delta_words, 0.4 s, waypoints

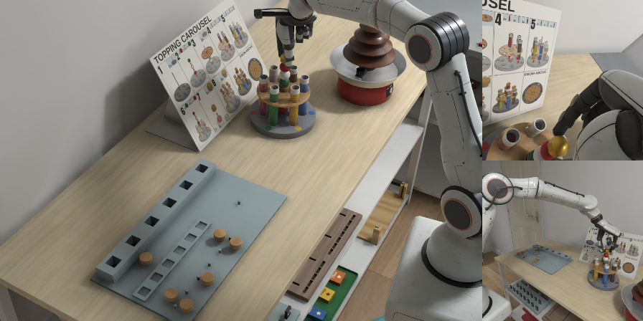R 128 1070 1679, 1 100 0, -8 1 100, 15, tips 15 41 177, 28 91 179, 9 63 99, -14 59 88, -31 58 80. Base. Camera 1290, 0 66 76, 100 0 0

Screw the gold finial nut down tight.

R right 0 cw 1 close 15t491516499i509485498m500500500r500500499l501500499 B500500500
